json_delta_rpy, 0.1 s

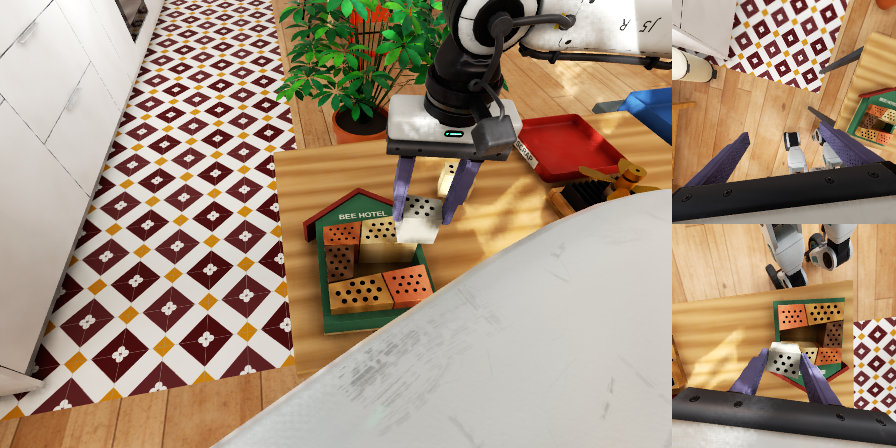R 315 -313 909, 0 -1 -100, 63 77 0, 57. L 461 158 1112, 0 0 -100, 0 -100 0, 128. Base. Head -34 52. Camera 132 -42 1268, 51 -34 -79, -56 -83 0

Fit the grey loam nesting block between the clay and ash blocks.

{"right": {"position": {"x": -3.2, "y": 7.8, "z": -2.4}, "rotation": {"roll": -0.1, "pitch": 0.0, "yaw": 4.1}, "grip": 0.37}}
